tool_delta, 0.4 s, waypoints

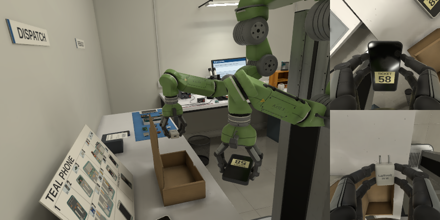R 12 384 870, 0 100 0, 98 0 20, 36, tips 18 -26 146, 18 26 146, -18 26 146, -18 -26 146. L 194 367 530, 0 100 -1, -86 1 50, 68, tips 18 41 147, 18 -42 147, -18 -42 147, -18 42 147. Base. Camera 1320, -2 29 96, 100 8 0

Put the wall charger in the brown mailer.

R499500500500500500486t500516495i500477492m500477492r500523492 L482588514500499466485t500486498i500520497m500519497r500479497 B500500500
